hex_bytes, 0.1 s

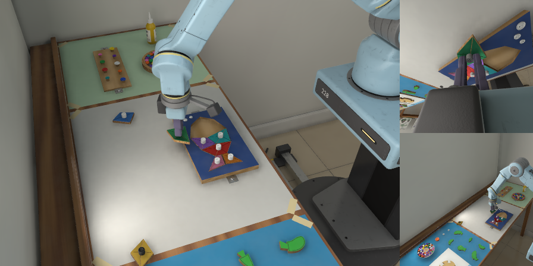R -58 624 712, 1 100 -1, 13 0 99, 12. Base. Camera 690, -1 67 75, 100 1 0

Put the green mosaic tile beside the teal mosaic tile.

79E88B80580C8029DCDF0800800800
